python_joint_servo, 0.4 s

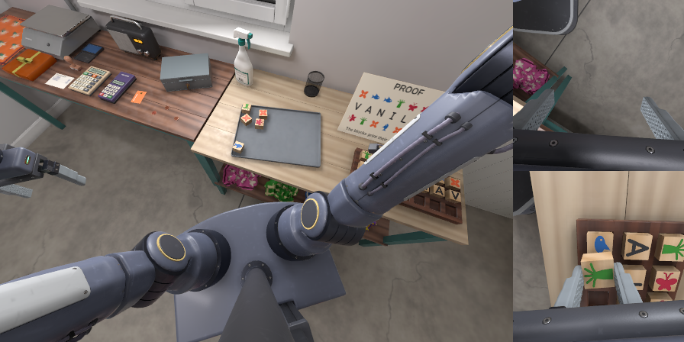R joints 20 12 -52 122 5 32 46, 174 -494 85, 0 0 -100, 87 -49 0, 36. L joints 26 -10 0 105 -18 76 -23, 289 412 295, 0 0 -100, 0 100 0, 110. Torso joints 427. Base. Head -14 66. Camera 29 -15 709, 40 -10 -91, -25 -97 0
right.servo_j([0.349, 0.203, -0.904, 2.129, 0.084, 0.556, 0.802])
right.gripper.move(0.036)
left.servo_j([0.462, -0.166, 0.001, 1.827, -0.319, 1.333, -0.408])
left.gripper.move(0.110)
torso.move(0.427)
base.move(0.000, 0.000, 0.000)
head.move(-0.251, 1.150)

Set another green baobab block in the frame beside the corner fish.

right.servo_j([0.527, 0.284, -0.852, 2.054, 0.247, 0.568, 0.686])
right.gripper.move(0.030)
